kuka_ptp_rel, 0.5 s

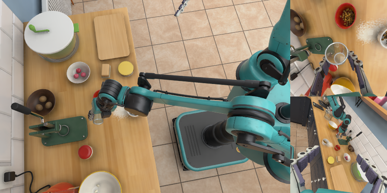R joints 64 22 127 63 109 54, 409 -454 363, 61 67 -43, 79 -47 40, 116. L joints -28 60 118 -14 73 -54, 738 -135 126, 37 7 -92, -92 -7 -38, 49. Torso joints 305. Camera 568 79 1015, -5 -29 -96, -98 17 0

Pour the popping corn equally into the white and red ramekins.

R: PTP_REL {A1 0.03, A2 0.08, A3 0.01, A4 0.01, A5 0.03, A6 0.01}
L: PTP_REL {A1 7.24, A2 -4.55, A3 11.23, A4 17.43, A5 -7.93, A6 11.59}
L: GRIP(40.2)
